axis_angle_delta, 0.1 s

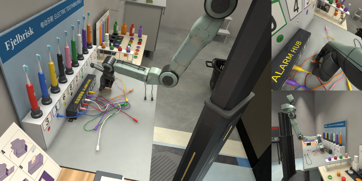R 562 225 28, 0 35 -94, 55 -78 -29, 1, tips 22 41 129, 24 67 131, 8 54 75, -13 51 67. Base. Camera -314 815 844, 55 -58 -60, -66 -75 11

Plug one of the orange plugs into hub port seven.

rotation: -0.04 -0.02 1.00 0.2; gripper: 0.0; thumb: 0.1 0.6 -0.3; index: 0.1 -0.6 -0.3; middle: 0.0 -0.1 0.0; ring: 0.0 0.0 0.0
base: 0.0 0.0 0.0
